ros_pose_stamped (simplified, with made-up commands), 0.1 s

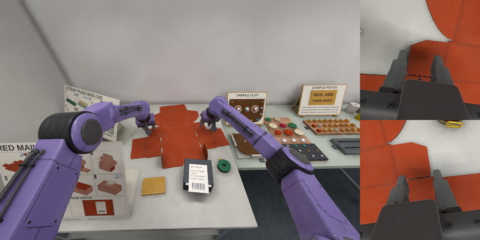R 720 -173 51, 37 13 -92, 13 -99 -9, 40. L 710 154 38, 35 -5 -94, 13 -99 10, 40. Base. Head -2 42. Camera 134 -3 620, 74 -3 -67, -4 -100 0
right_pose: {position: {x: 0.7196, y: -0.1734, z: 0.0506}, orientation: {x: -0.979, y: -0.054, z: -0.190, w: 0.056}}
right_gripper: {position: 0.0404}
left_pose: {position: {x: 0.7100, y: 0.1543, z: 0.0381}, orientation: {x: 0.982, y: 0.072, z: 0.173, w: 0.039}}
left_gripper: {position: 0.0397}
base: {forward: 0.0000, left: 0.0000, turn_left: 0.000}
head: {pan: -0.035, tilt: 0.738}

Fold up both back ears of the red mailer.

right_pose: {position: {x: 0.7540, y: -0.1709, z: 0.0289}, orientation: {x: -0.969, y: -0.055, z: -0.234, w: 0.065}}
left_pose: {position: {x: 0.7112, y: 0.1542, z: 0.0279}, orientation: {x: 0.982, y: 0.072, z: 0.173, w: 0.039}}
base: {forward: -0.0001, left: 0.0000, turn_left: 0.000}
